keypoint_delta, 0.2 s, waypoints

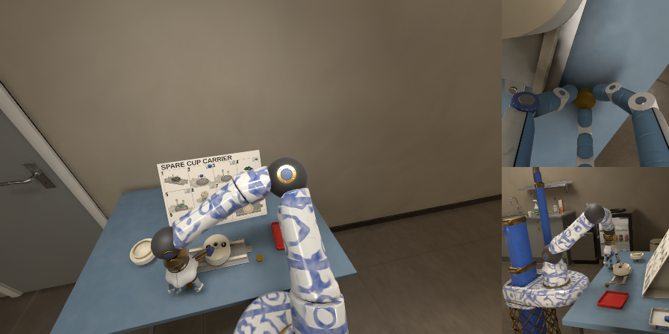R -201 659 234, 0 100 0, 6 0 -100, 21, tips 0 -19 146, 16 8 146, -16 8 146. Base. Camera 679, 0 60 80, 100 0 0

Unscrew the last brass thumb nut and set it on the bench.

R500501500499499505500499496t500499500i501501500m499501500 B500500500
